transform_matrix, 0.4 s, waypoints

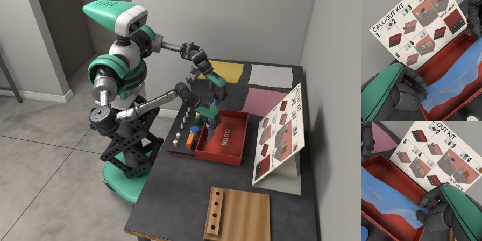R 548 -289 162, -1 9 -100, 99 16 1, 0, tips 17 47 121, 22 61 126, 4 62 124, -12 57 122, -27 58 109. L 548 -96 161, -1 -9 -100, -98 19 -1, 0, tips 17 -48 121, 22 -61 125, 4 -64 124, -12 -59 122, -28 -61 109. Base. Camera 722 -1254 975, -23 74 -63, 96 26 -5
right matrix: -0.158 0.987 -0.006 0.548 0.983 0.158 0.089 -0.289 0.089 0.008 -0.996 0.162; gripper: 0.000; thumb: 0.017 0.047 0.121; index: 0.022 0.061 0.126; middle: 0.004 0.062 0.124; ring: -0.012 0.057 0.122; little: -0.027 0.058 0.109
left matrix: -0.188 -0.982 -0.009 0.548 -0.978 0.188 -0.091 -0.096 0.091 -0.008 -0.996 0.161; gripper: 0.000; thumb: 0.017 -0.048 0.121; index: 0.022 -0.061 0.125; middle: 0.004 -0.064 0.124; ring: -0.012 -0.059 0.122; little: -0.028 -0.061 0.109
base: 0.000 0.000 0.000

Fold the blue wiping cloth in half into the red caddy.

right matrix: -0.158 0.987 -0.006 0.549 0.983 0.158 0.089 -0.289 0.089 0.008 -0.996 0.156; thumb: 0.018 0.065 0.112; index: 0.020 0.043 0.119; middle: 0.004 0.057 0.122
left matrix: -0.189 -0.982 -0.009 0.548 -0.978 0.189 -0.091 -0.096 0.091 -0.008 -0.996 0.155; thumb: 0.018 -0.063 0.112; index: 0.021 -0.045 0.119; middle: 0.005 -0.061 0.122; little: -0.028 -0.062 0.109
